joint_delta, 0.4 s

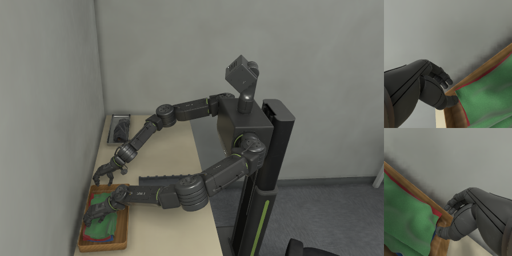R joints 77 8 -96 61 40 -56 73, 675 9 107, 11 2 -99, 99 0 11, 36, tips 13 15 104, 18 63 105, 3 64 105, -10 64 102, -23 66 91. L joints 88 38 -116 77 41 -32 78, 684 224 109, 20 -5 -98, -98 0 -20, 24, tips 12 -21 105, 17 -58 105, 3 -57 105, -11 -58 102, -23 -59 92. Torso joints 734. Base. Camera 479 1065 1069, -16 -84 -52, -99 14 7

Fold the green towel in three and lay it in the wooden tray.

R500500500500500500500501t500501500i500500500m500499500r500500500l500499500 L515507495521527487484501t500500500i500500500m500500500l500500500 B500500500
